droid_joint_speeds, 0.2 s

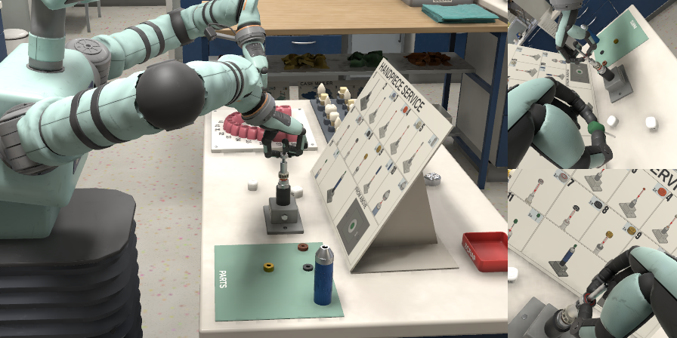R joints 117 65 -93 122 -131 72 -104, 501 -81 132, 2 21 -98, 100 0 2, 7, tips 14 23 90, 16 47 92, 6 36 57. L joints 85 71 -46 113 131 -84 18, 455 129 184, 0 0 -100, -34 94 0, 4, tips 15 -27 90, 16 -48 92, 5 -38 54. Torso joints 210. Base. Camera 367 -1280 642, 6 91 -40, 100 -6 0

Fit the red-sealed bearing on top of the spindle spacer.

[0.04, -0.04, -0.17, 0.02, -0.07, -0.13, 0.17, 0.94, 0.000, 0.000, 0.000, 0.000, 0.009, 0.006, 0.000, 0.000, 0.000, 0.00, 0.00, 0.00, 0.00, 0.00, 0.00, 0.00, 1.00, 0.000, 0.000, 0.000, 0.000, 0.000, 0.000, 0.000, 0.000, 0.000, 0.000, 0.000, 0.000, 0.00]
